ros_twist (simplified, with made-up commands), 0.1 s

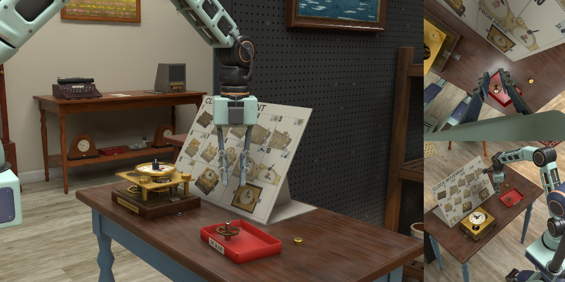R 564 -49 120, 1 1 -100, 84 -54 0, 27. Base. Camera -32 -847 395, 55 81 -19, 83 -56 1

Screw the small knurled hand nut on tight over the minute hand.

twist: {linear: {x: 0.080, y: -0.221, z: -0.049}, angular: {x: 0.00, y: -0.01, z: 0.81}}
gripper: {position: 0.027}
cmd_vel: {linear: {x: 0.000, y: 0.000}, angular: {z: 0.00}}
